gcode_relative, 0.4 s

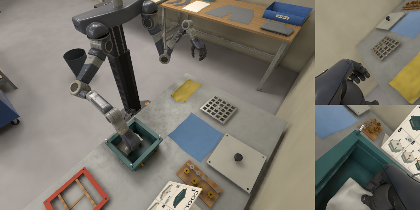R 549 -431 46, -7 0 -100, 100 1 -7, 0, tips 13 37 124, 17 51 125, 5 51 125, -12 47 122, -27 49 109. L 440 315 201, 14 -2 -99, -98 17 -14, 55, tips 15 -12 124, 21 -82 126, 4 -82 126, -13 -83 122, -27 -84 109. Base. Camera 976 -631 916, -47 44 -76, 73 68 -5

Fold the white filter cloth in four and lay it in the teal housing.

T1 G91 G1 X20.5 Y-0.3 Z-15.2 A0.2 B0.7 C0.0 S0.0
T2 G91 G1 X0.0 Y0.0 Z0.0 A0.0 B0.0 C0.0 S55.5
